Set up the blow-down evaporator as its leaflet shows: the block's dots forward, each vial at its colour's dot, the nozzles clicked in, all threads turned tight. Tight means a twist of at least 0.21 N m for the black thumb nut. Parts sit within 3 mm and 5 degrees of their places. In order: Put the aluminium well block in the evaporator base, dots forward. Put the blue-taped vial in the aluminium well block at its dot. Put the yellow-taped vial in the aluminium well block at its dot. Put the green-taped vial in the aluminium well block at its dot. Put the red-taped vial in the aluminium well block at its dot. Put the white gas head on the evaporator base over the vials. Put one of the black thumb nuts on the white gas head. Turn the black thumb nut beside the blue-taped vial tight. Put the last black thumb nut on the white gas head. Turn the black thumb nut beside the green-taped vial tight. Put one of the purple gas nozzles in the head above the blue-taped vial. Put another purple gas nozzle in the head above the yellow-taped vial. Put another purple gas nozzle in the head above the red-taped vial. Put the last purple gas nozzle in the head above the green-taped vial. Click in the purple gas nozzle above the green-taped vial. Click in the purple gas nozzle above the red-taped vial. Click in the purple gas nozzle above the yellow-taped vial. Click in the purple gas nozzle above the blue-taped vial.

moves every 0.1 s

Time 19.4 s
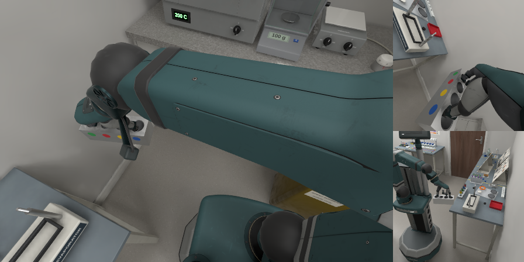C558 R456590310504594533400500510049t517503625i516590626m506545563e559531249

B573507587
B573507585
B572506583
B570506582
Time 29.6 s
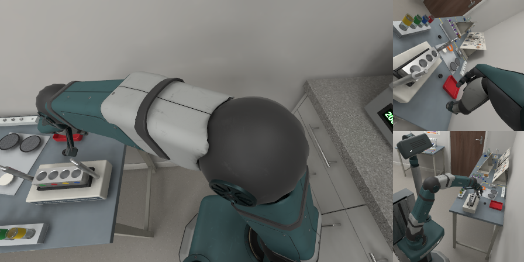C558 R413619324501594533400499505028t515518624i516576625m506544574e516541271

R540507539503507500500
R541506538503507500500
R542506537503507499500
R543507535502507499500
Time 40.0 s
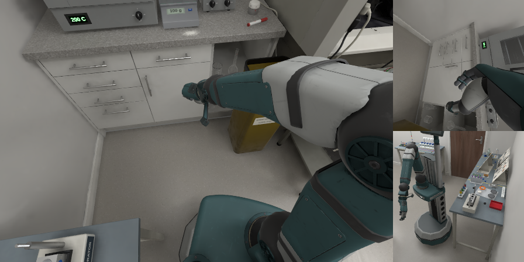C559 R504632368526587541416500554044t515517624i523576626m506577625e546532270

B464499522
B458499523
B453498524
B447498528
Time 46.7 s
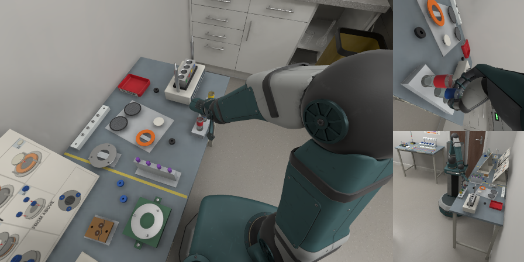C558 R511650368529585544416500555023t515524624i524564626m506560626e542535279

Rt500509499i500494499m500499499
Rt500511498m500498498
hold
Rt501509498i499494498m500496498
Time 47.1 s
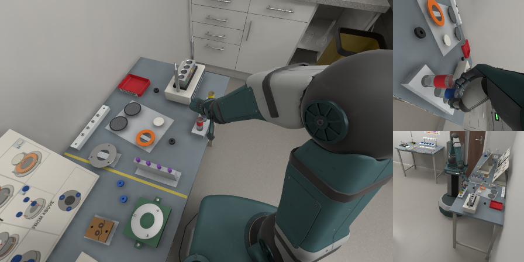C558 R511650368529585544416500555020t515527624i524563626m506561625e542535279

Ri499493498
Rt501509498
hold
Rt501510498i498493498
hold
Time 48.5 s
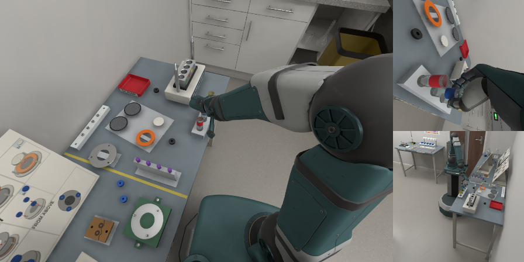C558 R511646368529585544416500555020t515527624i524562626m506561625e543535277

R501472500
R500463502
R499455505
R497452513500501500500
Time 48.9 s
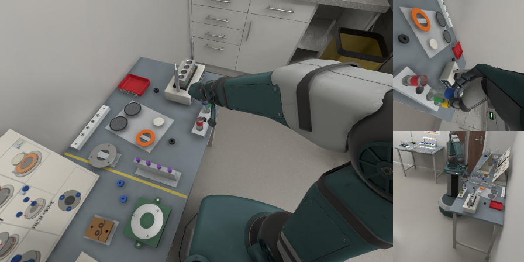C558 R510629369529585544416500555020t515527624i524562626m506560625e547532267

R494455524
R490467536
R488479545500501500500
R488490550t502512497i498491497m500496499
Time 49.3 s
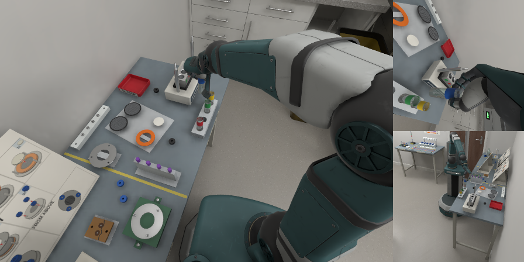C558 R506616385530585544417500556020t515527624i524562626m506560625e546533271

R488498552500501500500
R487502552501501500500
R487504553501501500500
R487504552501501500500
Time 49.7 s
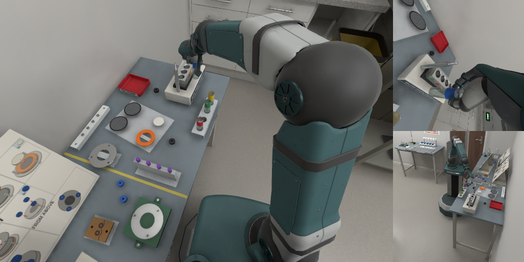C558 R501617407531585543418501557020t515527624i524562626m506560625e539540290

R488503552
R488503553501501500500
R489504552
R490504546
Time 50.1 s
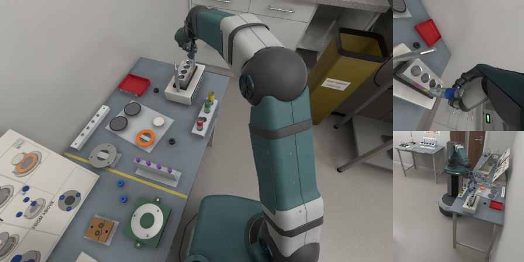C558 R496619428531585542419501558020t515527624i524562626m506560625e534554308

R492503537502501501500
R495501525
R497501515501500500500
R499500506
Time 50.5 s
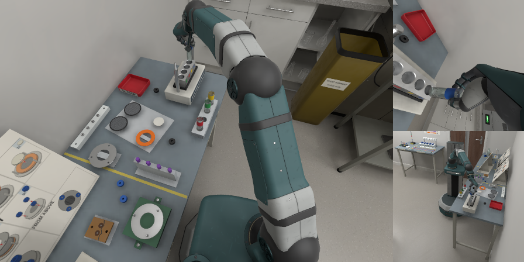C558 R493619438531585542419500559020t515527624i524562626m506560625e531564318

hold
hold
hold
hold
R498504501499501501500
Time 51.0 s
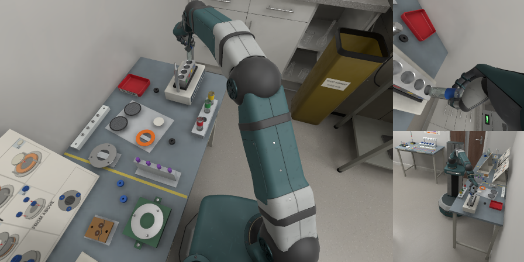C558 R494619438531585543419500559020t515527624i524562626m506560625e531565318

R497508501
R498514501499501501500
R500516500
R501518500
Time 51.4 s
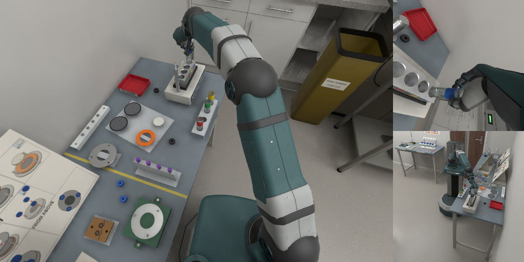C558 R493625438531586541420500560020t515527624i524562626m506560625e530567319

R500518500
R500517500
R500514500
R500508500
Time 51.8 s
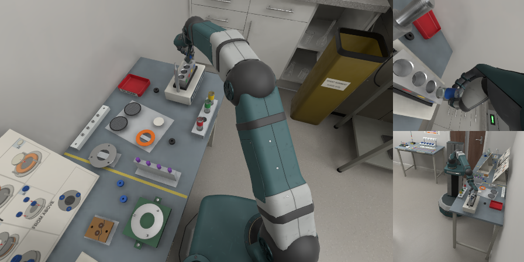C558 R493632439531586541420500560020t515527624i524562626m506560625e530568320

hold
hold
hold
Rt501506499i499495499m500498500
Rt500499500i500499500m500499500
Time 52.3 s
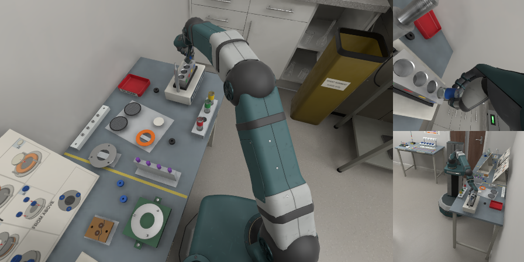C558 R493632439531586541420500560021t515526624i524563626m506561626e530568320

Rt500498500i500502500m500502500
Rt500496500i500504500m500504500
Rt500492499i500512499m500513499
Rt500493500
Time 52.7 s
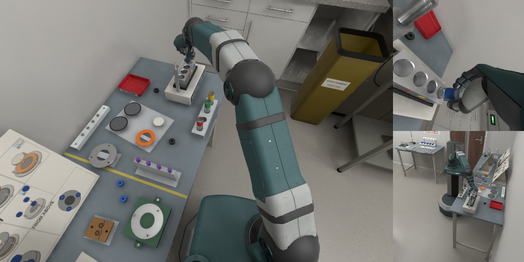C558 R493632439531586541420500560035t515520624i524570626m506569625e530568320

Rt500498500i500506500
Ri500501500m500502500
R500496500
R500487500t500501500
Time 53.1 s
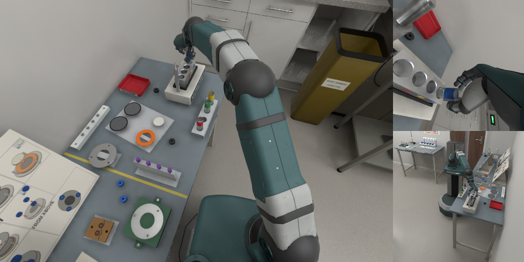C558 R493631439531586541420500560039t515519624i524573626m506573625e530568320

R502479498t500498500i500503500m500503500
R504473494
R510481484
R519498470500501500500
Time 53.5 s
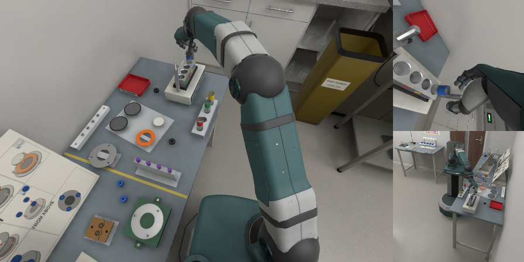C558 R496623434531586541420500560044t515518624i524576626m506576625e532562316

R526512460500502500500
R527517456
R526519456499502499500
R525519456
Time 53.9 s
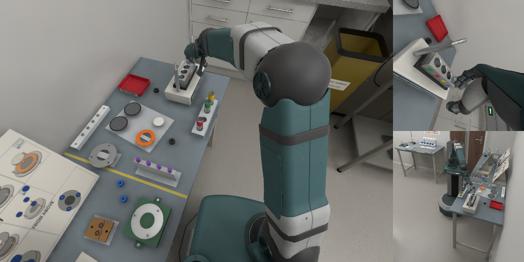C558 R507630416532585541422500562044t515518624i524576626m506576625e537549303

R525519456500502500500
R524519455500502500500
R522518458
R519516464499501499500
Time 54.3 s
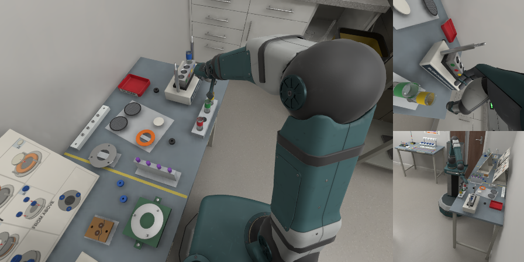C558 R516637398533585541423499564044t515518624i524576626m506576625e542541292

R514512474
R509507484
R505504492
R502502497
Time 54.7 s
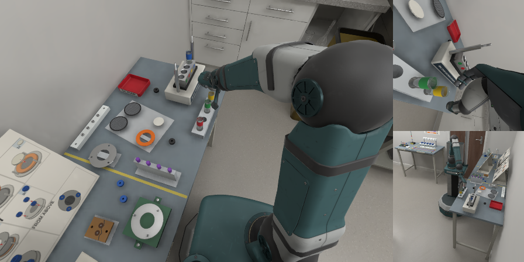C558 R519640391534585541423500564044t515518624i524576626m506576625e543539288

hold
hold
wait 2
R499506500
R499513500
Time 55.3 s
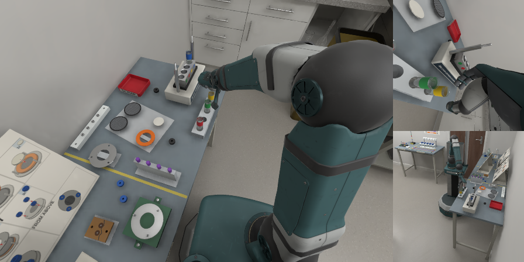C558 R519641392534585540423500564044t515518624i524576626m506576625e543539288

R499517500
R499517500
R500515499
R500513499
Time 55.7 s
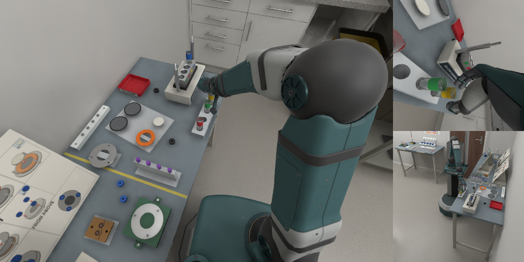C558 R519648391534585540423500564044t515518624i524576626m506576625e542541292

R500508500
hold
hold
Rt500506500i500495500m500496500
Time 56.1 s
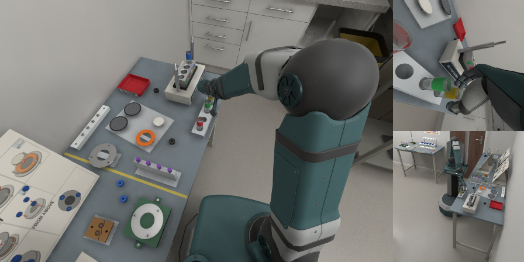C558 R519650391534585540423500564044t515518624i524576626m506576625e542542293

hold
Ri500495500m500496500
Rt500504500i500494500m500496500
Rt500504500i500494500m500496500
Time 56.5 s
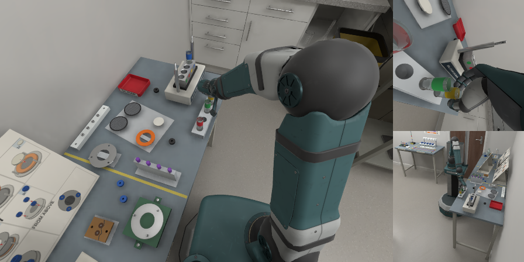C558 R519650391534585540423500564031t515524624i524569626m506571625e542542293

Rt500504500i500494500m500496500
Rt500504500i500494500m500496500
Rt500505500i500494500m500496500
Rt500499500i500499500m500496501
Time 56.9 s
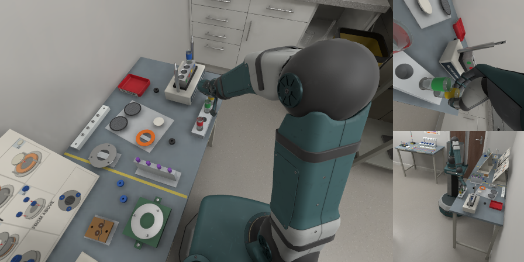C558 R519650391534585540423500564023t515527625i524564626m506566625e542542293

Ri500500499m500496500
Rt500500499m500495500
Rm500495500
Rt501502500m501500500
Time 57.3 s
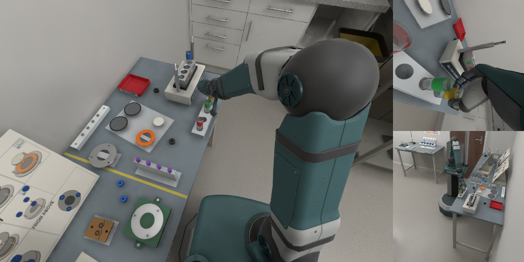C558 R519650391534585540423500564023t515525624i524564625m506562626e542542293

Rt501507499i499497500m500499499
Rt501511498i499495499m500497498
Rt501513497i499494498m500494497
Rt500510498m500495498
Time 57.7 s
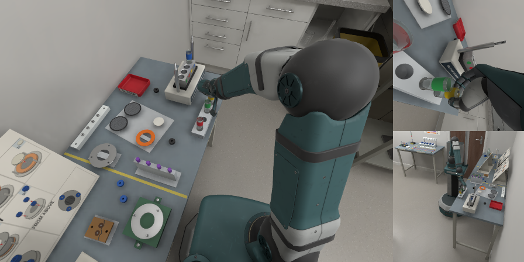C558 R519650391534585540423500564020t515528624i524564625m507562625e542542293

Rt500507499i499496499m500496499
Rt500507498
Rt500508498
Ri500496499
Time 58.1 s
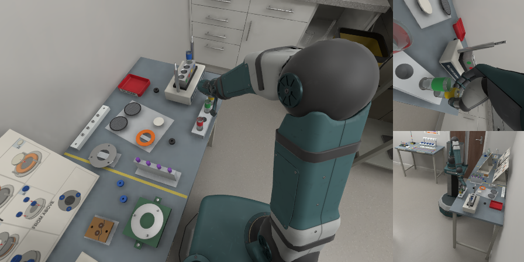C558 R519650391534585540423500564021t515527624i523564625m507562625e542542293

R500499499
R500492500
R500483500
R500476500
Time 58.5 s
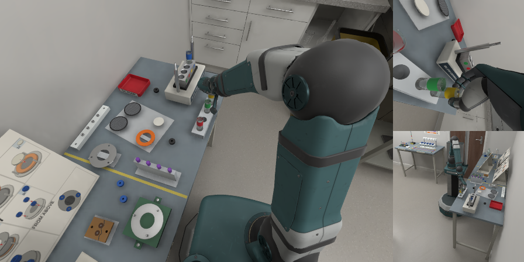C558 R519645391534585540423500564021t515527624i524564625m507562625e542540291

R499472503
R492469513500499500500
R485466525
R479467533500498500500
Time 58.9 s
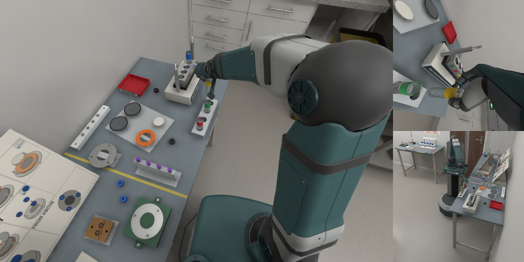C558 R514632398533585541422500563021t515527624i524564625m507562625e543539288

R475470536500497500500
R472471537501497500500t500509498i499495499m499496498
R471472538501497500500t500510498m499495498
R470478539500497500500t500511497i499494498m500495497
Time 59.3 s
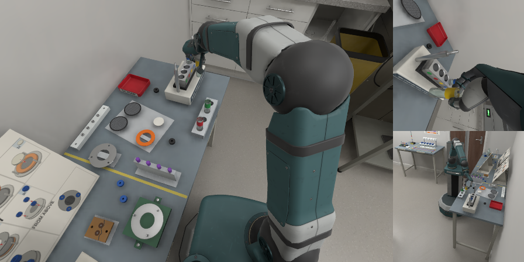C558 R503620414532585542420501560020t515528624i524564626m506562625e538544297

R469485539500497500500
R471494536m500495498
R477501529501498501500
R485504519
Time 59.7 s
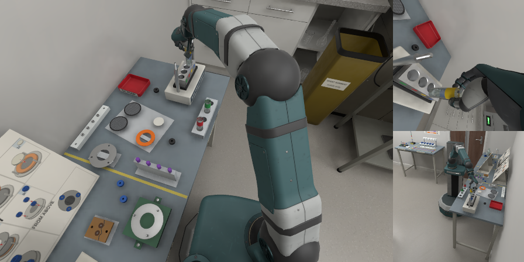C558 R492619428530585542418501557020t514528624i524563625m506562625e532555309

R491503510
R496500504
hold
R500500500501500500500
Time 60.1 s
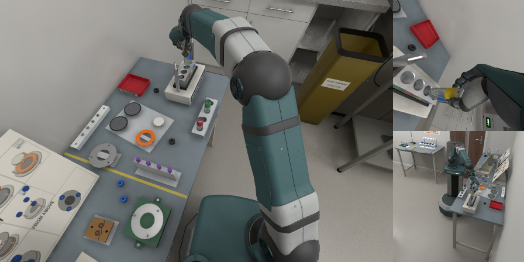C558 R490619430530585543418500557020t514528624i524563625m506562625e531558312

hold
hold
R500502500499502502500
R500506501499504504500
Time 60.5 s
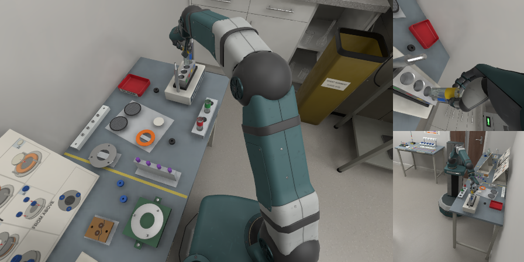C558 R490620430529586542419499558020t514528624i524563625m506562625e531558312

R500512501499503503500
R501516500
R500518500
R500519500
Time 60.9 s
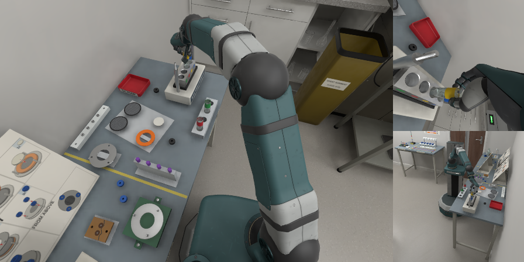C558 R490627430528587541420498560020t514528624i524563625m506562625e531559313

R500519500
R500516500
R500509499
R500503499
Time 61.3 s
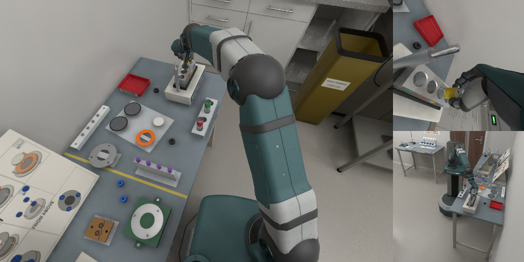C558 R490632430528587541420498560020t514528624i524563625m506562625e530561314

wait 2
Rt501508498i499496499m500496498
Rt500503500i500499500m500499500
Rt500499500i500501500m500501500
Rt500497500i500503500m500503500
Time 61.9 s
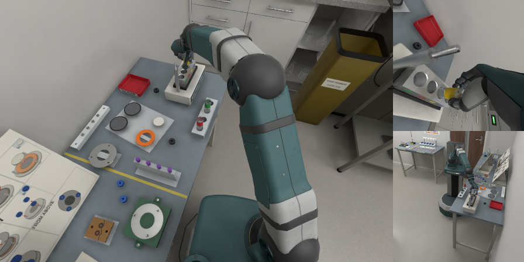C558 R490632430528587541420498560023t514526624i524565625m506563625e530561314

Rt500495500i500505500m500505500
Rt500492500i500508500m500511500
Rt501496500m500509500
Rm500505500
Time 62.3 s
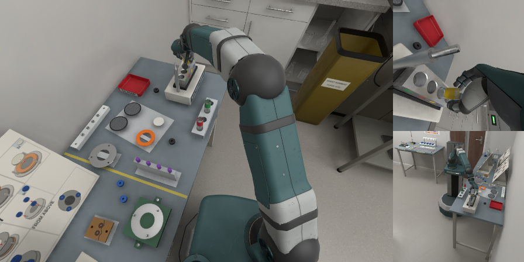C558 R490632430528587541420498560038t515520624i524572625m506573625e530561314

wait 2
R500499500
R500491500
R501482500500501501500t500497500i500503500m500503500
R502474497499502502500
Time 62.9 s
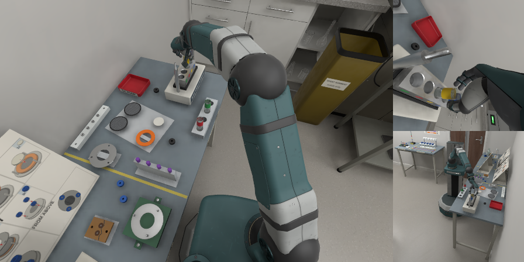C558 R490628430528587541420497560039t515520624i524574625m506574625e530560313

R505474492498504504500
R509485485496508507500
R513500479494512510500
R514508477494514512500
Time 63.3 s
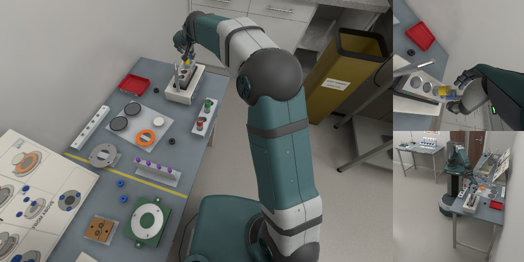C558 R493623424524591534428493569044t515518624i524576625m506576625e533554308

R515510476494515512500
R515509476494515512500
R515509476494515512500
R514510475494514511500
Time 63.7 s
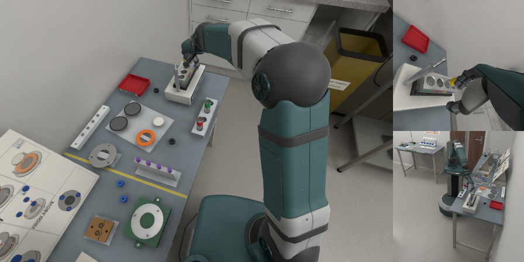C558 R499627413513597522446488584044t515518624i524576625m506576625e537547301

R514510475494514511500
R515510476494515511500
R515510475494515511500
R514510475495515511500
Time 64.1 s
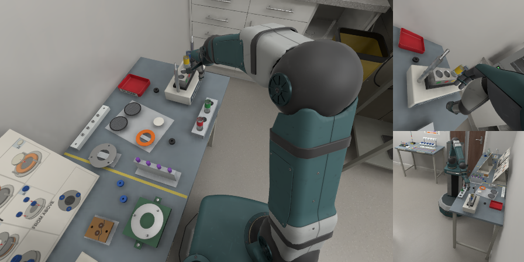C558 R505631402500599512467489594044t515518624i524576625m506576625e540542295

R514510475495515511500
R514510475495515511500
R514510475495515511500
R514510475495515511500
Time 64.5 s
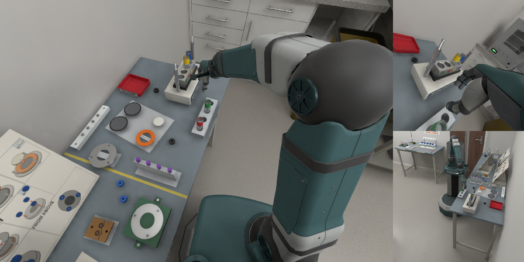C558 R510636392485599507490492599044t515518624i524576625m506576625e543539288

R513511475495515511500
R512509477495513510500
R510508481496511508500
R507506487497508505500
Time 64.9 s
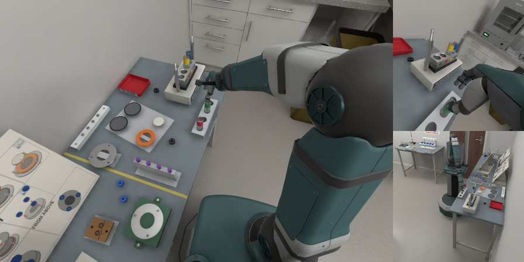C558 R514639382472596505511498599044t515518624i524576625m506576625e545536283

R504503493498504503500
R502501497499502501500
hold
hold
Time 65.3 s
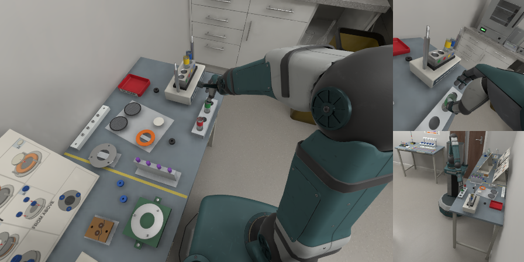C558 R515640380470595505515500599044t515518624i524576625m506576625e546536282

hold
hold
R500506500
R500513499
R500517499
